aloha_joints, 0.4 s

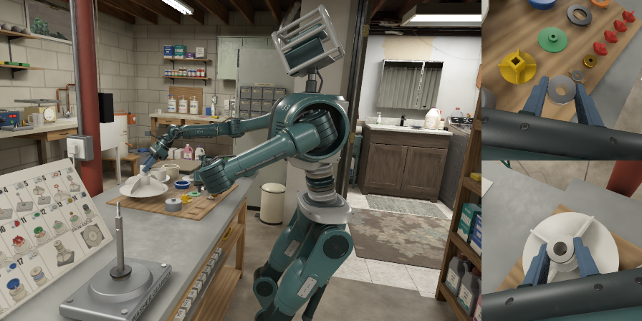R joints 68 39 -71 69 -107 49 -1, 681 -225 147, 57 30 -77, 47 -88 0, 35. L joints 63 8 -93 91 -127 40 13, 406 -184 78, 17 -68 -71, -97 -24 0, 38. Torso joints 433. Base. Camera 267 1092 507, -1 -97 -22, -100 0 5
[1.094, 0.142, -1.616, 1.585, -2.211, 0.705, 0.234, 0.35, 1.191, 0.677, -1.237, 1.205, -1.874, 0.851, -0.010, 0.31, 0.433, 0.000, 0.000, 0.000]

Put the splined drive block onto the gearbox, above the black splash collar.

[1.201, 0.350, -1.520, 1.740, -2.088, 0.788, 0.231, 0.00, 1.341, 0.707, -1.226, 1.441, -2.016, 1.078, 0.374, 0.00, 0.433, 0.000, 0.000, 0.000]
